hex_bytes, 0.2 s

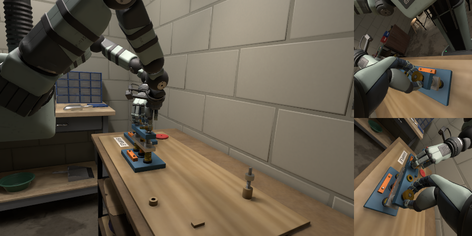R -90 188 767, 0 100 0, -18 0 98, 21, tips 11 22 104, 20 56 105, 5 55 105, -9 35 48. L -151 189 883, 0 100 0, 14 0 99, 22, tips 13 -22 104, 20 -57 105, 5 -56 105, -8 -35 48. Base. Camera 353, 1 19 98, 100 -6 0

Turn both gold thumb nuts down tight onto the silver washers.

804802801803805D01EBD8008008008008008008017F27F480080C7F78007FE8007F87FBCACEA68007E67F37F380C8008008008008007F67F4800800800
